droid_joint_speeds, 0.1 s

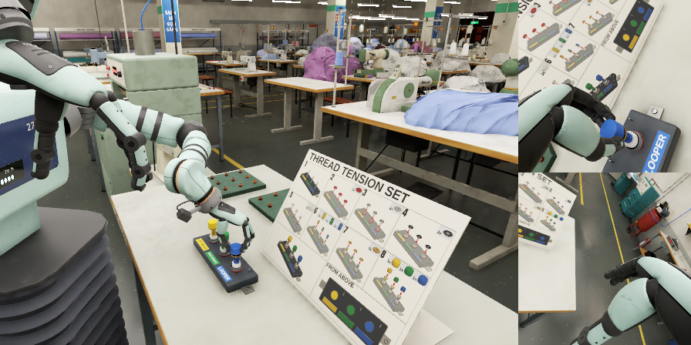R joints 105 95 -65 111 -117 98 -166, 468 -311 1224, 0 0 -100, 100 0 0, 81, tips 13 -10 103, 18 89 104, 3 90 105. L joints 65 39 -67 109 67 -112 128, 504 87 885, 2 1 -100, -98 -22 -2, 20, tips 14 -23 104, 20 -54 105, 5 -55 105. Torso joints 252. Base. Camera 664 -575 1336, -14 92 -37, 99 15 -1

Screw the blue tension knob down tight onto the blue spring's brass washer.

[-0.01, 0.01, 0.00, -0.01, 0.01, -0.01, -0.01, 0.00, 0.000, 0.000, 0.000, 0.000, 0.000, 0.000, 0.000, 0.000, 0.000, -0.05, 0.55, 0.03, 0.04, -0.20, 2.08, -2.82, 0.96, 0.004, -0.041, -0.024, 0.000, 0.028, -0.004, 0.001, 0.019, -0.006, 0.000, 0.000, 0.000, 0.00]
